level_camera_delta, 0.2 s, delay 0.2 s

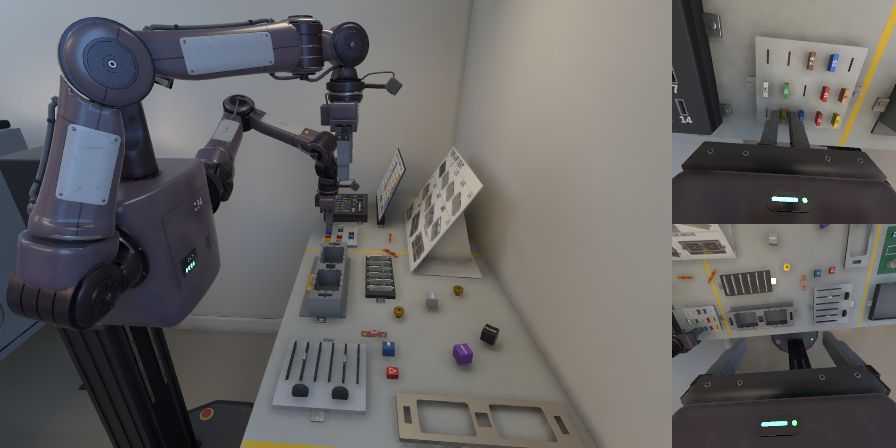R 16 182 653, 0 100 0, -9 0 -100, 110. L -32 505 1044, 0 100 0, -8 0 -100, 14. Base. Camera 536, -1 43 90, 100 2 0

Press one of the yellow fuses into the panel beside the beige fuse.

R499499499 L499503500500500500500 B500500500
